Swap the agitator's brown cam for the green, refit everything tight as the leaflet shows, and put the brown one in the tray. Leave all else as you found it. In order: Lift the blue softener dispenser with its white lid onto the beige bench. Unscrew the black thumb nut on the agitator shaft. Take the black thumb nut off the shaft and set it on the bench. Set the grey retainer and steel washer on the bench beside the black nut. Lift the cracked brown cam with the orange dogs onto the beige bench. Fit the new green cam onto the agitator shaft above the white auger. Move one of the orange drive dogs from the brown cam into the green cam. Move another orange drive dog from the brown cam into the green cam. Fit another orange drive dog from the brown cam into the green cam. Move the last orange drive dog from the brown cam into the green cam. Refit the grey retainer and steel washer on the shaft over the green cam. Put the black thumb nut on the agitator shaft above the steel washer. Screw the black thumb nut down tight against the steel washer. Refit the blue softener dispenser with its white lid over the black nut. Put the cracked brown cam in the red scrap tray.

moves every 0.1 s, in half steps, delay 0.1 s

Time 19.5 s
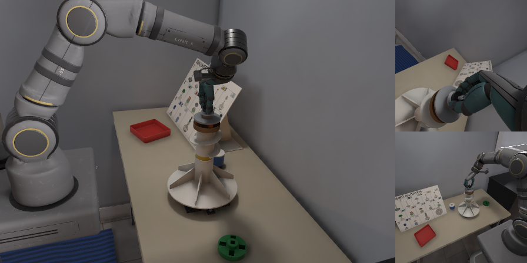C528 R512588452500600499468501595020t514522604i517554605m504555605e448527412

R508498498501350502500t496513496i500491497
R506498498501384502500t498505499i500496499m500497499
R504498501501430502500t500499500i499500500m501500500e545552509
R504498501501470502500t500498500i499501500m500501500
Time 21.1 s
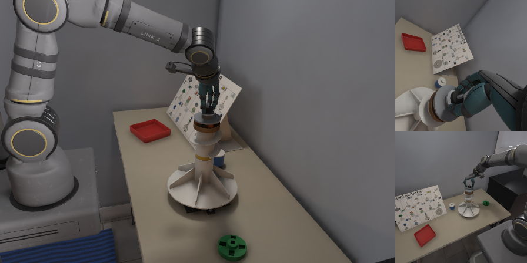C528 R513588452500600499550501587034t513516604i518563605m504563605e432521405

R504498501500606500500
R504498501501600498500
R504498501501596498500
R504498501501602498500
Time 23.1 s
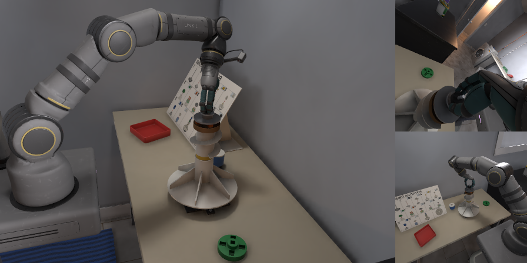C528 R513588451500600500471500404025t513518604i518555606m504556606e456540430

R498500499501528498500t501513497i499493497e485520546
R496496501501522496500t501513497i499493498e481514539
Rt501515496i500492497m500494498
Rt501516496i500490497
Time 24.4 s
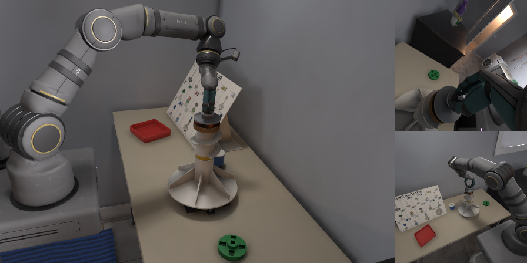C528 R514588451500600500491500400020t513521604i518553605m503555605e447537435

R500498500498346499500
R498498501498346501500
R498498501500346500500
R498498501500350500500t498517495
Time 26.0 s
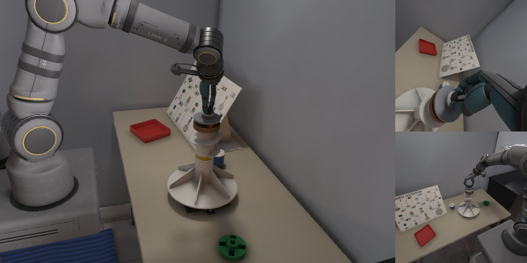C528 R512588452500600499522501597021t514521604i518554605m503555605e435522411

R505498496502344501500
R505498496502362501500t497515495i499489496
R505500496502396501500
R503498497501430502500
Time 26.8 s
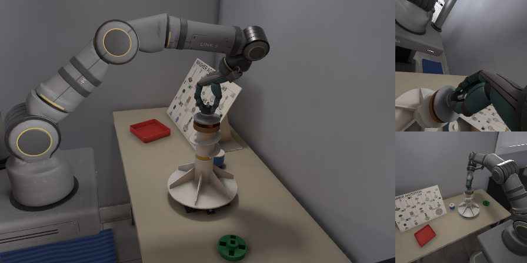C528 R512588451500600500415500552021t513522604i519554605m503555605e461540422

R502500499501460502500t498512497i499491497m501494498e530526482
R502500499500466500500t499505499i499496499m500498499e532520467
R504498499500478500500t501500500i500501500m500501500e528516460
R504498499501488498500t500499500i500502500m500501500
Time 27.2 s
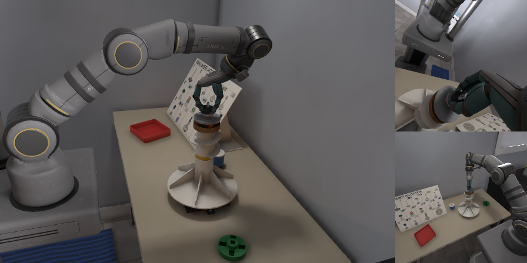C528 R512588451499600500405499530022t513521604i518554605m504556605e465544420

R502498499500500500500t500499500i500502500m500502500
R502498499500542500500t499498500i500502500m500502500
R500498500500592500500t499495500i500505500m500505500
R500498500502632499500i500506500
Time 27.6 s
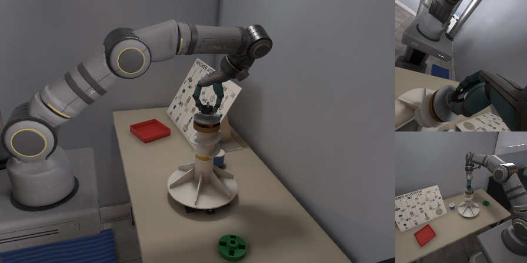C528 R513588452500600500408500538027t514519604i519558605m504559605e466544416

R498498501502648499500t499498500i499505500
R500498500502652499500i499502500
R500498500500652500500
R502498499500652500500
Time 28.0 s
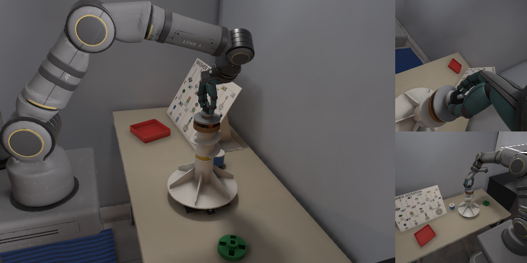C528 R512588452500600500458500591034t513516604i518563605m504562605e452529408

R502498499502650499500
R502500499502640499500
R502500499502626499500
R502500499500614500500
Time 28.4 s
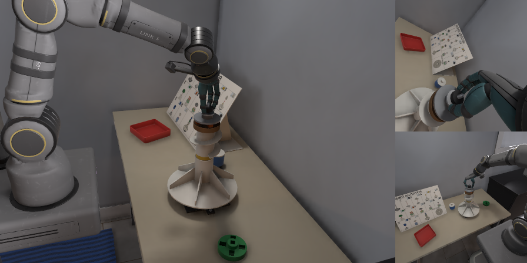C528 R512588452499600499551501586034t513516604i518563605m504562605e432521405

R504498501499604498500
R504498501501600498500
R505498503501598498500
R504498501501604498500
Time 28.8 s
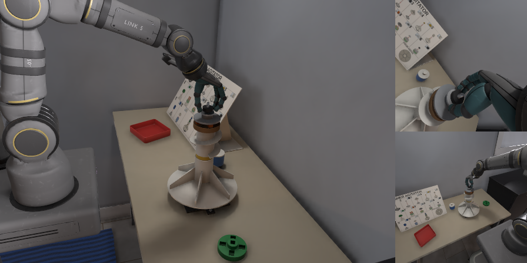C528 R513588452499600499588501547034t513516604i518563605m504562605e424519404

R506496498499612498500
R506496498499624498500
R508496498499636498500
R507498496499648496500
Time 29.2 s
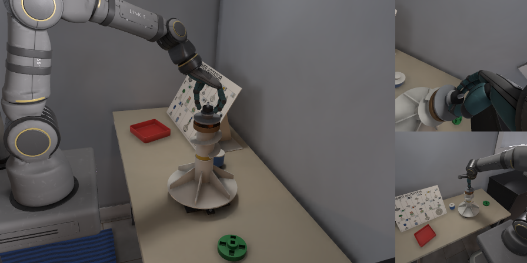C528 R513588452499600500597501476034t513516604i518563605m504562605e427520407

R505500496499652496500
R501500496499654498500
R499500496500654500500
R499500496498634501500t500504500i500495500m500495500
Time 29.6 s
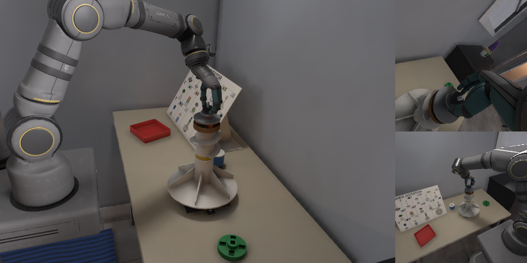C528 R514587452500600501542501409034t513516604i518563605m504562605e442526419

R499502498498592501500
R499500498498554501500t500504500m500495500
R499500498500532500500t500499500i500495500m500495500
R499500496501524502500m500499500
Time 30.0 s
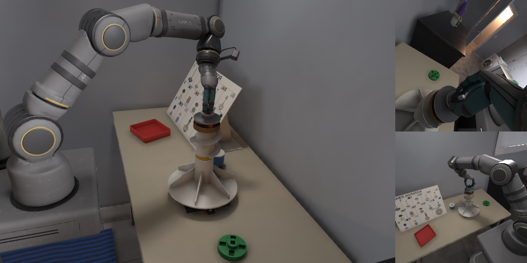C528 R513588452500600500492500400027t512519604i518559605m504558605e453536427

R499500498501522502500i500496500
R499500498500522500500t501502500i500499500m500498499
R500498500500524500500t501510499i500495499m500496499
R499500498500524500500t501511498i500494498m500495498
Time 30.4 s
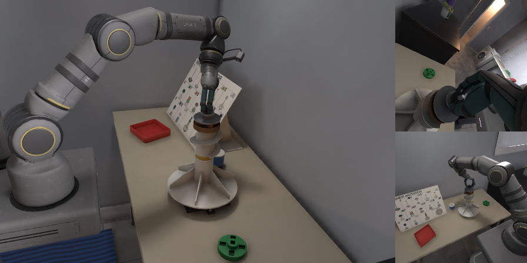C528 R513588451500600500476500403025t513518604i518556605m504556605e455539429

R501504498499524502500t501508498i500495498m500496499e509520516
R501504496499524502500t501509498i499494498m500495499e493520538
R499500498500522500500t501511497i499494498e480520550
R498498499503520495500t502515497i499493498m500495499e476512543
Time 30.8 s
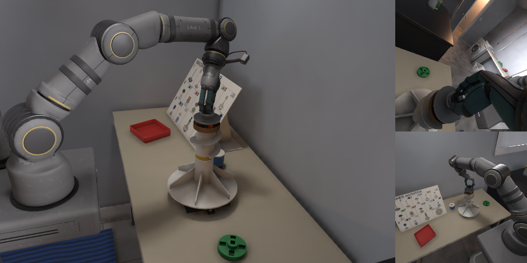C528 R513588451499600499462499407022t512519604i518554604m503555605e457542432

R496498499503514495500t502516496i500492498m500495498
Rt502517495i500491497
R498498499500504500500
Rt501519495i499489497m500493498
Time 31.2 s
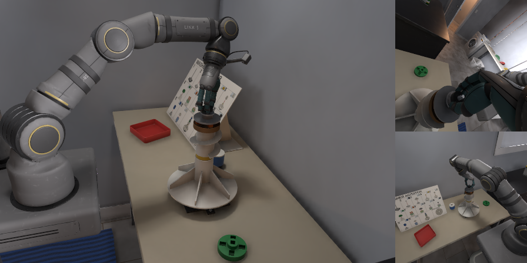C528 R513588451501600500455501410021t513520604i518554605m503555605e454543437

hold
hold
R502498501499456502500
R502498501499412502500
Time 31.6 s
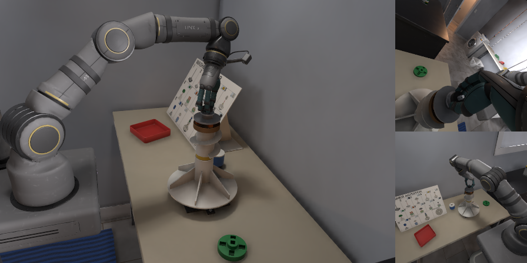C528 R513588451501600500455500411021t513520604i518553605m503554605e454544437

R502498501499372502500
R502498501500354500500
R501498502500346500500
R500498500500344500500
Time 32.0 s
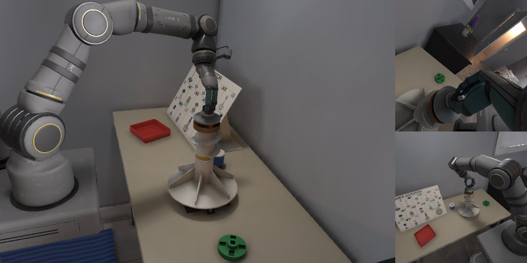C528 R514588452500600500524500403021t514521604i518553605m503554605e443533433

R500498500500346500500t499518495m501493497
R498498501500348500500
R498498501499352498500
R498500499499358498500
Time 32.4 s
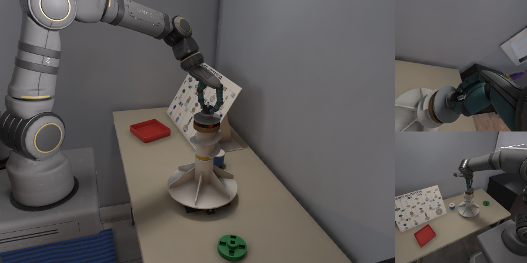C528 R513588452499600500591501458021t514520604i518553605m503554605e430522416

R498500499499372498500
R497500497502388499500
R499500496502398499500
R500500494502404499500
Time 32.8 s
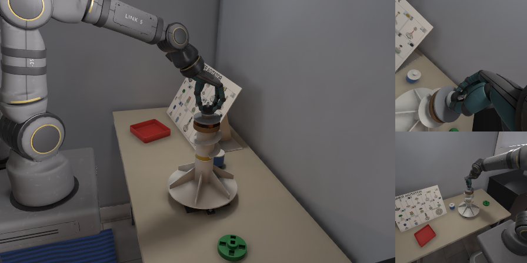C528 R513588453499600500595501531021t513521604i518554605m503555605e424519404

R500500494499404498500
R503498495501402498500
R503498495502392499500
R503498495502376499500
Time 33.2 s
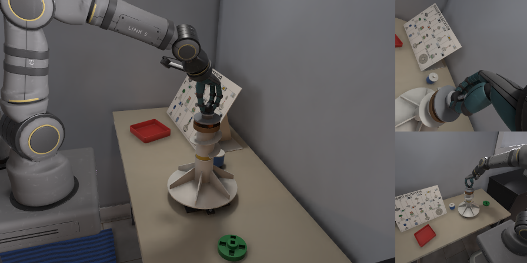C528 R512588452500600499564501577021t513521604i518554605m503555605e426519405

R503498495502360499500
R503498497502350499500
R503498497502346501500e621566559
R505498496502344501500
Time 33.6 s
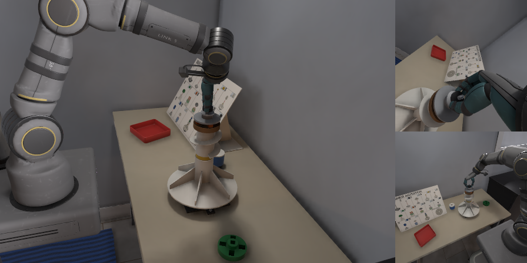C528 R512587452501600499489501599021t514521604i518554605m503555605e440524413

R503500497501362502500t498517495i499488496m501492497
R503500497501398502500
R503498497501432502500
R503498497501452502500
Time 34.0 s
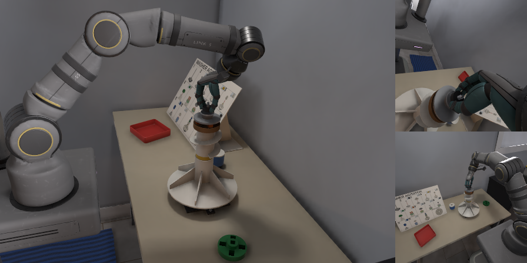C528 R512587452500600500425500566021t514521604i518554605m504555605e457536421

R504500499501458502500
R504500499500460500500
R504500499500460500500
R502500499500460500500t497516495e528522483
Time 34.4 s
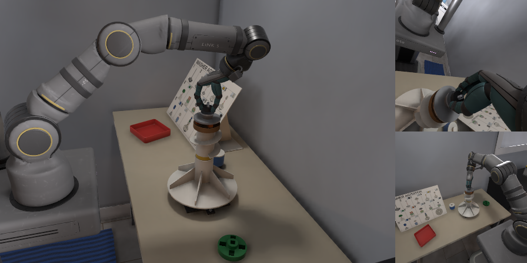C528 R512587451500600500412500548021t514521604i518554605m504555605e462541422

R502500499501466502500t499508498i500494498m500496498e531520465
R504498499500476500500t501500500i500501500m500501500e531516457
R504498499500486500500t500499500
Rt500499500i500502500m500502500
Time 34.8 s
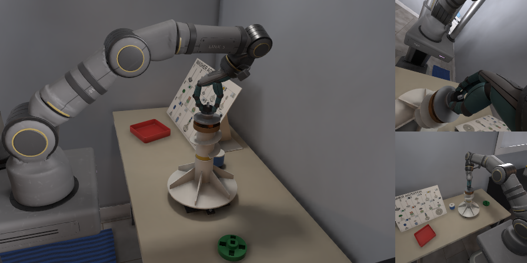C528 R512587451500600500404500528023t514520604i518556605m504556605e466544419

R502498499500528500500t499498500i500502500m500502500
R500500500502578499500t499497500i500503500m500503500
R500498500502622499500t499495500i499506500m500505500
R498498499502644499500t499498500i499506500
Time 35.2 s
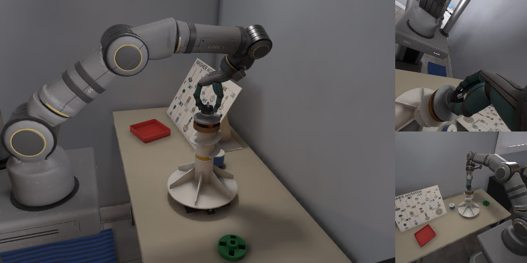C528 R513588452500600500413500550029t513518604i518559606m504559606e465542415

R500498500500652500500i499504500
R500498500500654500500i500501500
R502498499500654500500i500499500
R502498499502652499500
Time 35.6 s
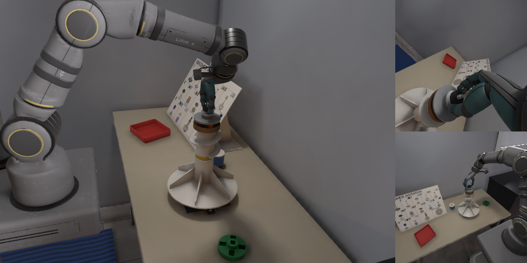C528 R513587452500600499484501599035t513516604i517564606m504563606e449527407

R502500499502642499500
R502500499502628499500
R502500499500616500500
R504498501499608498500
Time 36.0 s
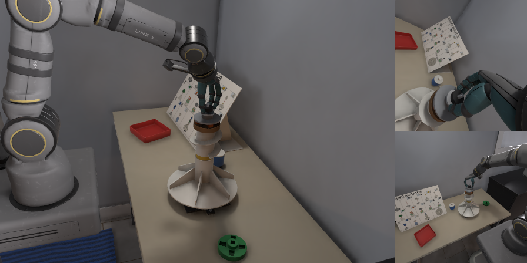C528 R512588452499600499554501584034t513516604i517563606m504563606e430520405

R502498501501604498500
R503498503501600498500
R504498501502604499500
R506498500499612498500
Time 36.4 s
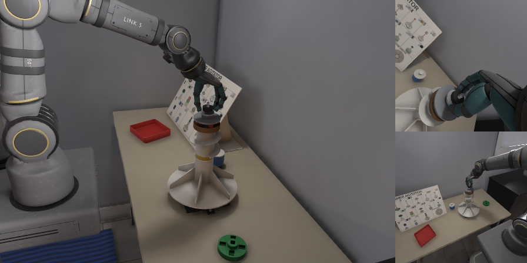C528 R512588452499600499593501537034t513516604i517563606m504563606e423519404

R508498498499622498500
R508496498499634496500
R507496496499646496500
R505498494499652496500
